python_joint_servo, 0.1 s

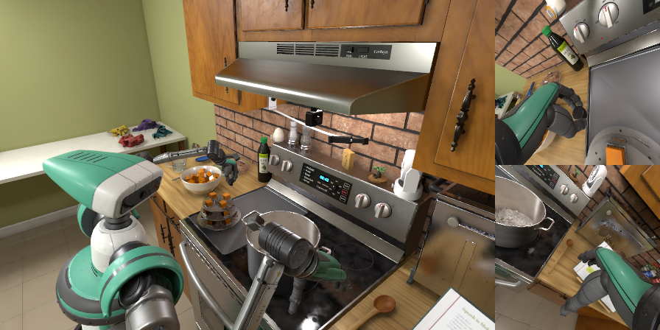R joints -48 80 109 105 95 -105 6, 330 -497 284, 0 0 -100, 100 0 0, 96, tips 15 -12 123, 21 106 124, 4 106 125, -13 107 122, -28 104 102. L joints 111 52 -87 97 64 -91 71, 590 261 150, 1 0 -100, -88 -48 0, 23, tips 16 -28 124, 23 -66 125, 6 -67 125, -10 -41 57, -21 -41 52. Torso joints 230. Base. Camera -17 -777 784, 51 75 -42, 82 -57 -3
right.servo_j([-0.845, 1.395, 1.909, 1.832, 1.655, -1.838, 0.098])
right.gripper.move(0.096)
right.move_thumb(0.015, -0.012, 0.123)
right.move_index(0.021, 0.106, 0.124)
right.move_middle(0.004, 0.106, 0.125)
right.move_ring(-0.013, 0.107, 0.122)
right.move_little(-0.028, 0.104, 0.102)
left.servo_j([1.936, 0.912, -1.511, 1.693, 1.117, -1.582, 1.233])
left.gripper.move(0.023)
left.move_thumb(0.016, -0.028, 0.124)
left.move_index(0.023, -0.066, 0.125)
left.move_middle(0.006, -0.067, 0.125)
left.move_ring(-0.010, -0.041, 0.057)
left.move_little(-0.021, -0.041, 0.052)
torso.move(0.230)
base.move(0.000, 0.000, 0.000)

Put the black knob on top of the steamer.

right.servo_j([-0.844, 1.397, 1.911, 1.830, 1.655, -1.841, 0.099])
left.servo_j([1.975, 0.836, -1.516, 1.743, 1.127, -1.825, 1.546])
left.gripper.move(0.008)
left.move_thumb(0.016, -0.051, 0.116)
left.move_index(0.022, -0.055, 0.121)
left.move_middle(0.005, -0.053, 0.119)
left.move_little(-0.021, -0.042, 0.051)
